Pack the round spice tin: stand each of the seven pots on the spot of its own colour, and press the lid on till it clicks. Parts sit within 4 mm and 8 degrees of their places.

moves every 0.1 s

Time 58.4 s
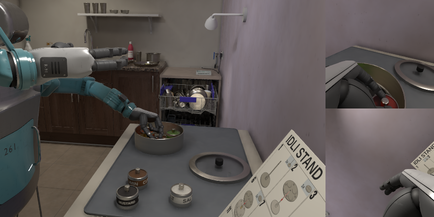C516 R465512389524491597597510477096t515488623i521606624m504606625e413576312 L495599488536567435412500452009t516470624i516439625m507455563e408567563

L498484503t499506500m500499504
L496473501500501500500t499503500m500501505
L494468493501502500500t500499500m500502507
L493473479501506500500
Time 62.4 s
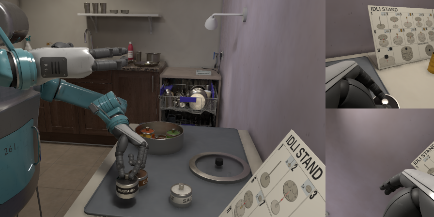C516 R465512389524491597597510477096t515488623i521606624m504606625e413576312 L478588406488574434402500519003t515467624i516443626m506456570e451578512

L505458515500497500500t501494498i501506498m500500497
L509467530500495500500t501492498i501507497m500500497
L514482543500493500500t501491498i501509497m500500497
L516495549500492500500t501490497m500500497
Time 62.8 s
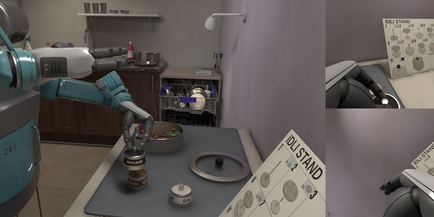C516 R465512389524491597597510477096t515488623i521606624m504606625e413576312 L483577420493574434401500511003t515467624i516443625m506456566e451570520

L517501551500491501500t502489496i502510496m500500497
L517502552500491500500i502511496
L516502552500491500500m500499498
L516502552500491500500t501490497
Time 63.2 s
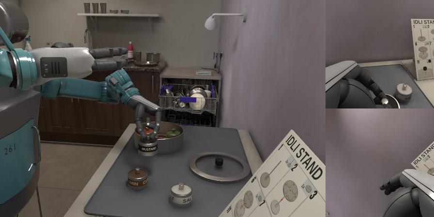C516 R465512389524491597597510477096t515488623i521606624m504606625e413576312 L491578442502574433400500497002t516467624i516443625m506455563e443570536

L516501551500491500500
L517501551500491500500
L517501551500491500500
L517501551501491500500
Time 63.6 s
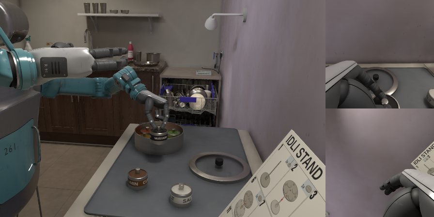C516 R465512389524491597597510477096t515488623i521606624m504606625e413576312 L498578463511574434401500485003t515467624i516443625m506455563e432567549

L517502551501491500500
L516501550500491500500
L515501548500491500500
L514501542500492500500
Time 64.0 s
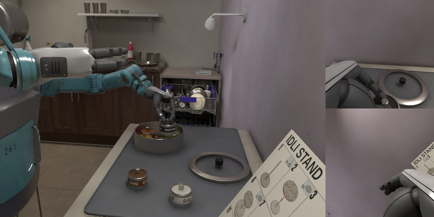C516 R465512389524491597597510477096t515488623i521606624m504606625e413576312 L506579484519574436404500472003t515467624i516443625m506455563e423564556

L511501531500494500500
L507501521500496500500
L504501514501497500500
L503500510
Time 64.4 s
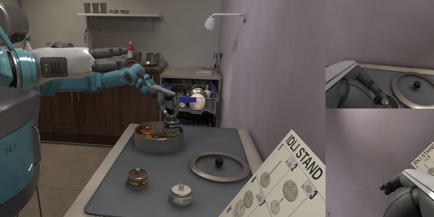C516 R465512389524491597597510477096t515488623i521606624m504606625e413576312 L509579492522574437406500467003t515467624i516443625m506455563e419563559

L502500505500499500500
hold
hold
hold
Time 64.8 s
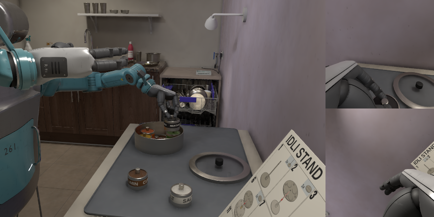C516 R465512389524491597597510477096t515488623i521606624m504606625e413576312 L509579493523574437406500466003t515467624i516443625m506455563e419563559

L500508500
L501518499
L501527499
L500531499t502490497
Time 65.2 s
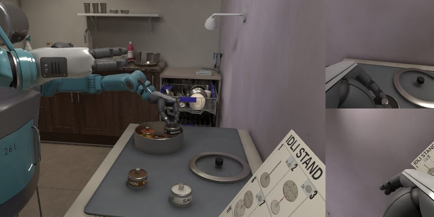C516 R465512389524491597597510477096t515488623i521606624m504606625e413576312 L510586493523574437406500466003t515467624i516443625m506455563e418565559

L499530500
L499525500
L500519500
L500513500t502492498i501508498
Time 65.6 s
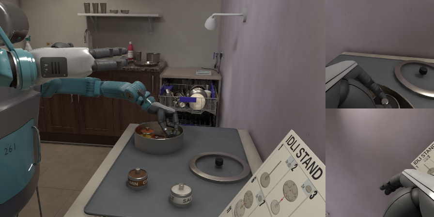C516 R465512389524491597597510477096t515488623i521606624m504606625e413575312 L509598493523574437406500466003t516467624i516443625m506455563e417568559

L500507500t500497499i500503499
Lt500501500i500499500
L500501500t500501500
Lt500502500i500498500
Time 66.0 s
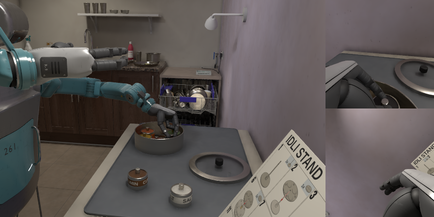C516 R465512389524491597597510477096t515488623i521606624m504606625e413575312 L509599493523574437406500466005t516468624i516442626m506455563e416569559

Lt500502500i500498500
Lt500502500
L500498501t500502500i500498500
L499488503t499506500i499494500m500500502
L498475503i499494500m500502507
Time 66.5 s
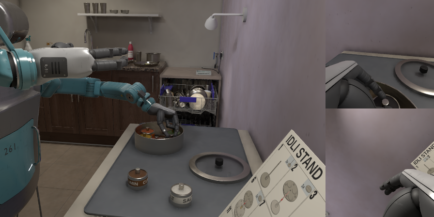C516 R465512389524491597597510477096t515488623i521606624m504606625e413576312 L509597493523574437406500466010t516472624i516438625m506455563e416568559

L492467493501502500500t499502501m500501504e503485502
L487468480502505501500i500498500m500502505
L483480465502508501500i500499500m500501504
L480493453503509501500t500499500m500501504
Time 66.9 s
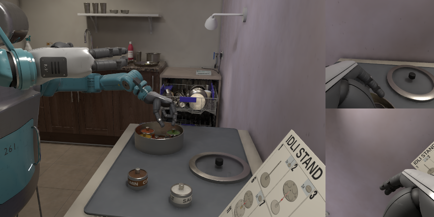C516 R465512389524491597597510477096t515488623i521606624m504606625e413576312 L504585486518576437404500472014t515474625i515434625m507457570e419564558

L479499448504509500500
L479499447504510500500m500499502
L479499447503510501500
L479500447503509501500m500499502
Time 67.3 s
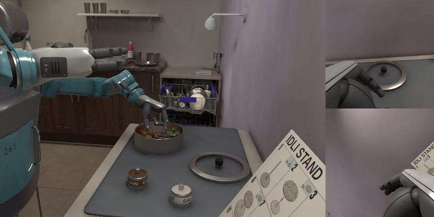C516 R465512389524491597597510477096t515488623i521606624m504606625e413576312 L494585464509579440401501486013t515473625i515433626m507457573e429568550

L480500448503509501500
L480500450503509501500
L483499457503508501500
L487499467502506500500
